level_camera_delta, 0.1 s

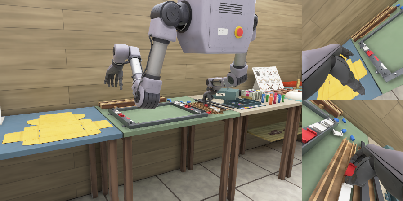R 448 427 1749, -1 100 3, -33 -4 94, 40, tips 15 16 124, 23 71 125, 5 71 125, -11 40 64, -27 37 58. L -190 206 1266, 0 100 0, 46 0 -89, 96, tips 15 12 123, 26 -105 124, 5 -106 125, -16 -106 122, -40 -102 103. Base. Camera 462, 0 22 98, 100 0 0

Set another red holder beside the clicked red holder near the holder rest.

R500497499500500500484t505546484i498477493m500477491r500500497l500500498 L500500500t500500500
